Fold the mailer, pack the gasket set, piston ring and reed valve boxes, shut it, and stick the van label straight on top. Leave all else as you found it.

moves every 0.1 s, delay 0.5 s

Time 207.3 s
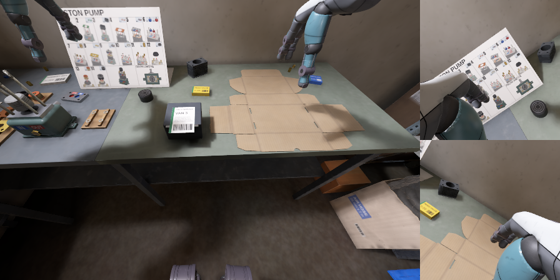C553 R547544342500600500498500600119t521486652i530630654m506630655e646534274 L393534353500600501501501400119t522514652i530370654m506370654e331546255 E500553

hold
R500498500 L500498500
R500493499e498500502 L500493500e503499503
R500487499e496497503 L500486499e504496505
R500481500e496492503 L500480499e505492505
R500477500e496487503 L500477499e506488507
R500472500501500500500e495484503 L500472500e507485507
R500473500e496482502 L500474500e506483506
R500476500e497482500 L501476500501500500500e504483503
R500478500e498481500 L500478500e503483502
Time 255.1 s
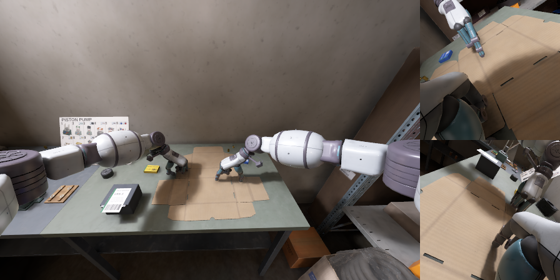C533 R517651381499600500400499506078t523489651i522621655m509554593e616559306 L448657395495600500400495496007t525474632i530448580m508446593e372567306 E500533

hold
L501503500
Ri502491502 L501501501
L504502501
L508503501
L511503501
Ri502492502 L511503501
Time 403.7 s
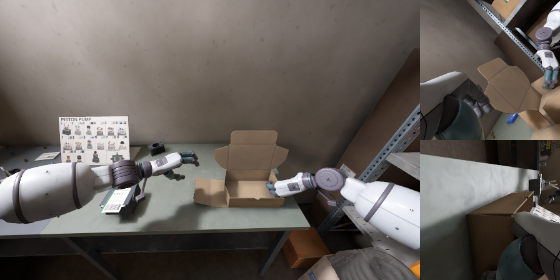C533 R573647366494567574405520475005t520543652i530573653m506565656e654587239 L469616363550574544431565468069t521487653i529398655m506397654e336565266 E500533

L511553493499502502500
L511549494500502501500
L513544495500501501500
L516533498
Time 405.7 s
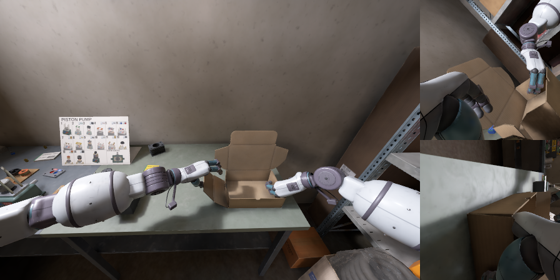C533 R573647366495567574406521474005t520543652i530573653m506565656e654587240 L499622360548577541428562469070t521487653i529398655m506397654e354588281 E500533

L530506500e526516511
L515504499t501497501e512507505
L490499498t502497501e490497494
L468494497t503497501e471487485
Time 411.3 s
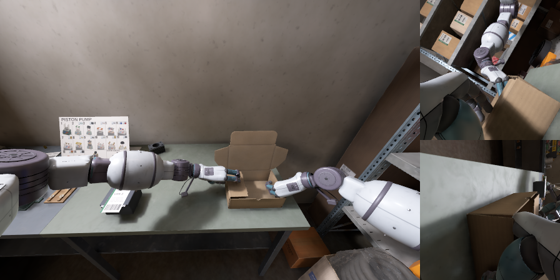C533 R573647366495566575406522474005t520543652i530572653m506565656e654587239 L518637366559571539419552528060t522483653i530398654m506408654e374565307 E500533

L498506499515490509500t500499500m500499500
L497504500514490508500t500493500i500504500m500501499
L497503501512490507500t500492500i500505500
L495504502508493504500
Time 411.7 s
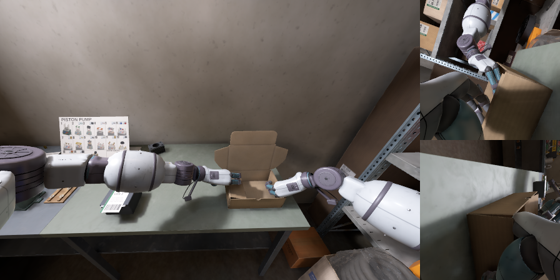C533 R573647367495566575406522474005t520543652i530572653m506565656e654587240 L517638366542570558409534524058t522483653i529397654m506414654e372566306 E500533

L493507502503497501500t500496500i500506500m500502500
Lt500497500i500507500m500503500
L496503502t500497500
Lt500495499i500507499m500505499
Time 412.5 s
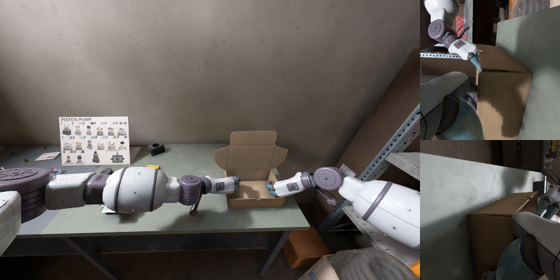C533 R573647367494566575406522474005t520543652i530573653m506565656e654587240 L514640367520558579402516513046t522474653i529400654m506416654e372578302 E500533

Lt500494499i500509499m501508498
L498504502t500493499i500510499m501509498
L498507501t500494499i500509499m500509498
L498509501t500494499i500508499m500510498
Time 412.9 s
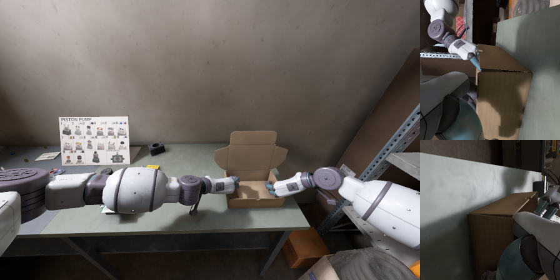C533 R573647367494566575406522474005t520543652i530573653m506565656e654587240 L514641367520558579402516513036t522468652i529404655m505418655e371578302 E500533

L498511501t500493499i500507499m500510498
L499511501t500493499i500506499m500510498
L499511501t501493498i500506498m501511497
L498512501t502492498i500506499m501513497
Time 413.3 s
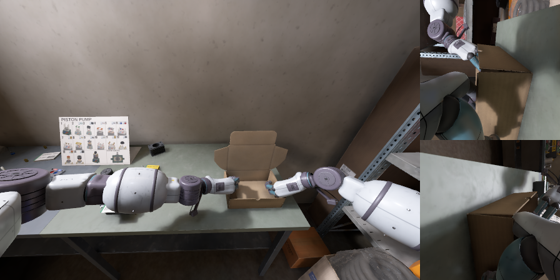C533 R573647367494566575406521474005t520543652i530573653m506565656e654587240 L514641367520558579402516513023t522461651i529412654m506422654e372579302 E500533

L498513502t502490497i500506499m501513496
L498513502i500507499
Lt503489497
Lt504488497i500508498m501514495
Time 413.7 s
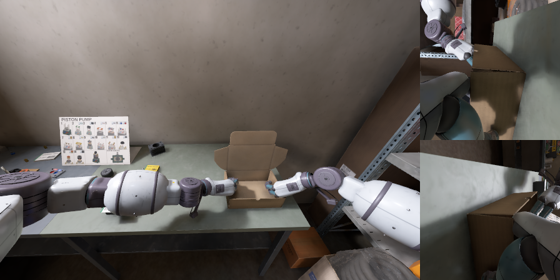C533 R573647367494566575406522474005t520543652i530573653m506565656e654587240 L514643367520558579402516513012t521455651i529420653m505425655e372581301 E500533

Lt504487496
hold
L498512503t504486495i501509497
L498515503t505485495i501510497m502515494
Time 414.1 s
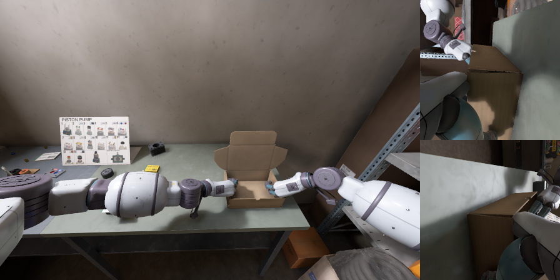C533 R573647367494566575406522474005t520543652i530573653m506565656e654587240 L514644368520557579402516513011t519455650i529421653m505425656e372583301 E500533

L498516502
Lt505483494i500511496
hold
Lt505482493i500512496m501516493
hold
Lt506480493i500513496m501517493
L498518502
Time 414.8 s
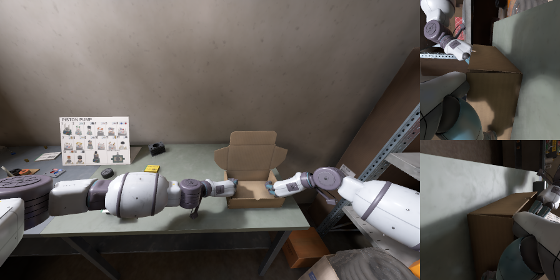C533 R573647367494566575406522474005t520543652i530573653m506565656e654587240 L514645368520557579402517513011t519454650i529422653m506425656e372583301 E500533

L498520502t506479492i500514496
Lt506478491i501515495m501518492
hold
Lt507476491i501516495
hold
Lt507475490i500517494m502519492
L498517503
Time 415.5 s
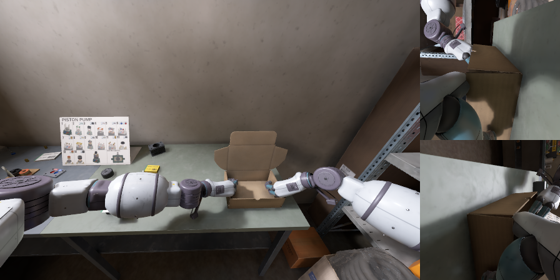C533 R573647367495566575406522474005t520543652i530573653m506565656e654587241 L514645368520558579402517513010t518454650i529422653m506425656e372583301 E500533

L498512503
L498508503
L498504503
L498501503
L499499502
Lt505474489i500512496m500519492
L500499501
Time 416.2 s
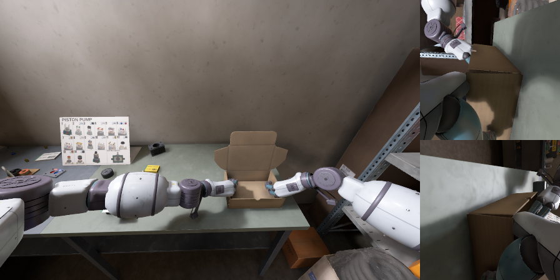C533 R573647367495566575406522474005t520543652i530573653m506565656e654587240 L514645368520558579402517513010t518454650i529422653m506425656e372583301 E500533

hold
Lt505473488
L499501501500500499500
hold
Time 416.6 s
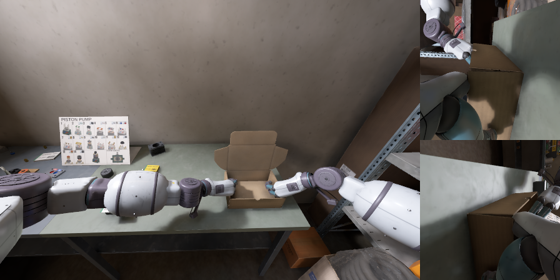C533 R573647366495566575406522474005t520543652i530573653m506565656e654587239 L513644367519558579402516513003t520452650i530428651m507428655e372581301 E500533

hold
L500502501t504476490i499511496
L500505501t503481493i499506498m501516493
L499507501t502485495i499504499m501515494
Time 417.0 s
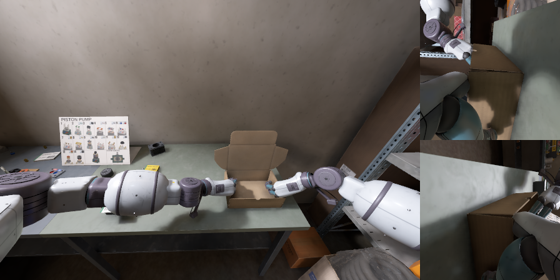C533 R573647366494566575406522474005t520543652i530573653m506565656e654587239 L513644367519558579402515513003t520452650i530428652m506429656e372581301 E500533

L499509500t502488496i500502500m500514495
L499511501t502490497i500501500m500513495
L499513501t502491497
L499514501t505492498m501512495
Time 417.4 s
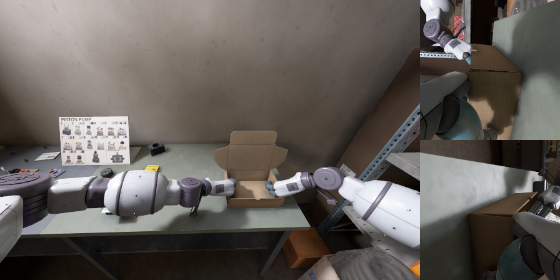C533 R573647366495566575406522474005t520543652i530573653m506565656e654587239 L513644367520558579402516513003t520452650i530428652m506429656e372581301 E500533

L499516502t505493498i500501499
L499518502
L499519502t505494498
L499520502
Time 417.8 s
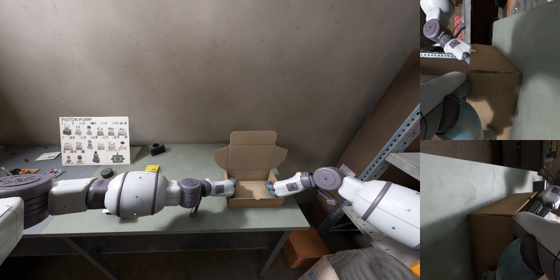C533 R573647367495566575406522474005t520543652i530573653m506565656e654587240 L513645368520558579402516513004t518453650i529427653m505428657e372583301 E500533

L499521502
Li500500501
L498519502t505493499
L498516502
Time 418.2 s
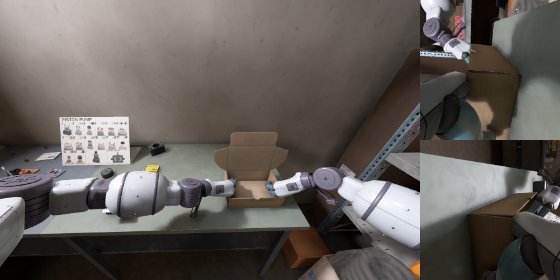C533 R573647367495566575406522474005t520543652i530573653m506565656e654587240 L514646368520560578402517512005t517453650i529427652m505429657e373582302 E500533

L498512503
L499509503
L499506503
L499506502
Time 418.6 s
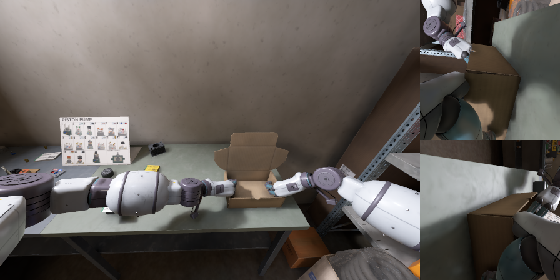C533 R573647367495566575406522474005t520543652i530573653m506565656e654587241 L514647368520562576402518512005t517454650i529427653m505429657e373581303 E500533

hold
hold
R501502501 L499503502
R499502501 L497500502e497507495
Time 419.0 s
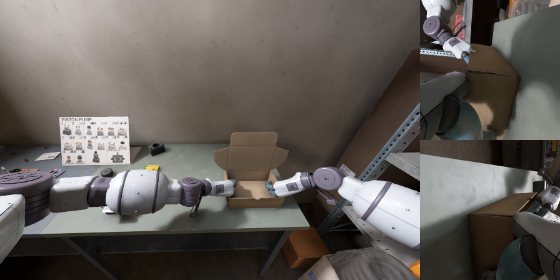C533 R573647367495567575406522474005t520543652i530573653m506565656e654587240 L514646367520562576402517512005t518454651i529427653m505429657e373581302 E500533

R494502501 L492500503e493505492
R485502501 L483501504
R471502502 L469501504
R459503503 L457502505
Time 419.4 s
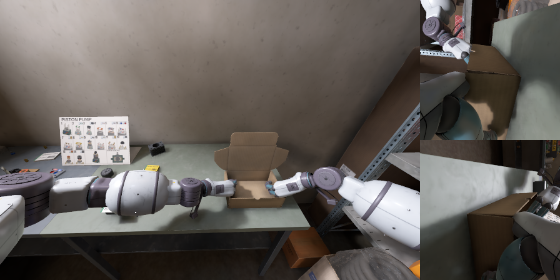C533 R573647367495566575406522474005t520543652i530573653m506565656e654587240 L514646367520561576402517512006t519454651i529427653m505429657e372581302 E500533

R453503503e484519523 L450502506
R452503504 L450502506
R452503504 L451502506
R453503504 L451501506
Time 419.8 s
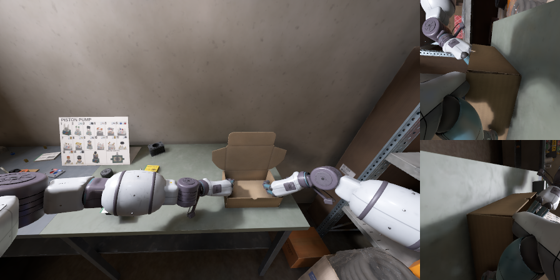C533 R567647367494566575406522474005t520543652i530573653m506565656e652589242 L508646368520560578402516512006t520454651i529427653m505429657e368580299 E500533

R452503503 L450502506t500493498i500500499m501511495
R452503503 L450502506
R453503504 L451501506
R456503503 L454501506
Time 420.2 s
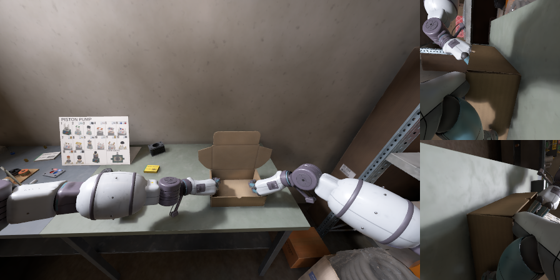C533 R548646369495566575406522474005t520543652i530573653m506565656e645597251 L489645369519560578402516512006t521454652i529427653m505429657e355576289 E500533

R465503503 L463501505
R476503502 L474501504
R488503501 L486501503
hold
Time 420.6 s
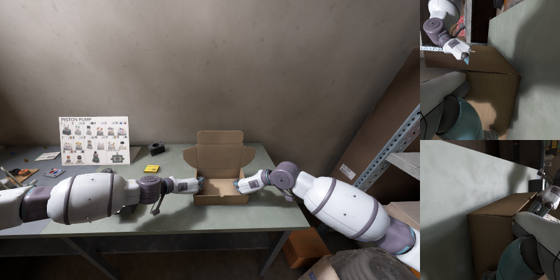C533 R530646370494566575406522474005t520543652i530573653m506565656e635606261 L470645371520560578402516512006t520454652i529427652m505429657e345572278 E500533

hold
Rt497508498i500495499m500498499 Lt499495498m501508496
Rt499503499i500498499m500499499 Lt500498499m500503499
Rt500499500i500501500m500501500 Lt500501500m500499500
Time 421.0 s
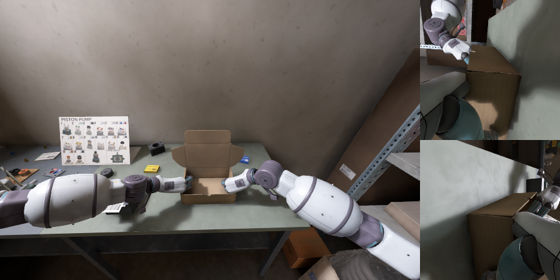C533 R519646371495566575406522474005t520543652i530573653m506565656e629611266 L460645372520560578402516512006t520454652i529427652m505429657e341569272 E500533

Li500499500
Rt500499500i500501500m500501500 Lt500501500i500498500
Ri500501500m500501500 Lt500501500i500498500m500500499
Rt499497500i500503500m500503500 Lt500503500i500496500m500497499
Rt500492500i500509501m500508500 Lt500508500i500491501m500493498
Rt500487500i500516501m500514499 Lt500512501i500486502m501487497
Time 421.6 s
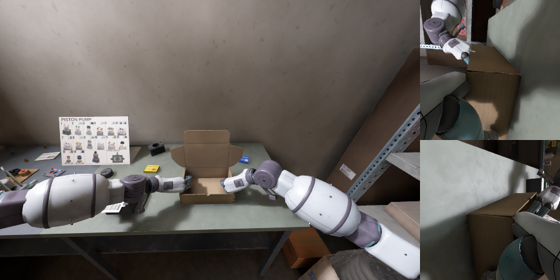C533 R519646371494566575406522474008t520542652i530574653m506566656e628611266 L459645372519559578402516512008t521455652i529427652m505427658e341569272 E500533

Rt501487500i500516501m500515498 Lt501514501i500484502m501485498
Rt501488501i500514501m500516499 Lt501514501i500485501m500487499
Rt501489501i500511501m500516500 Lt501514501i500486501m500489500
Rt501490500i500510500m500514500 Lt500511500i500489500m500491500
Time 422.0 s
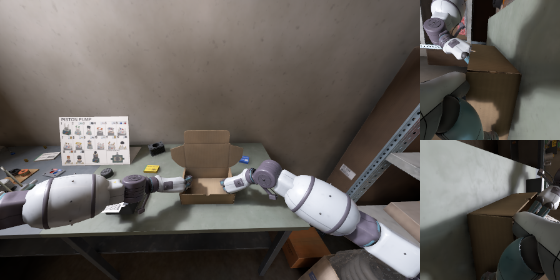C533 R519647371495567574406522474012t520540652i530576653m506568656e628611266 L459645372519559578402516512012t520457652i529423652m505425657e340570272 E500533

Rt500494500i500506500 Lt500507500i500494500
Rt500498500m500504500 Lt500503500i500499500
Li500502500
Li500503500
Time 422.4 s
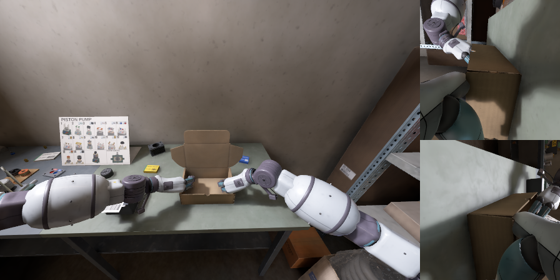C533 R519647371495567574406522474045t521525653i530595655m506587654e628611266 L459645372519559578402516512046t521473653i530405654m506409654e340570272 E500533

R500502500 Li500503500
R500501500 L499501501i500503500
R500500500 L499500501i500503500
R500497500 L499497501
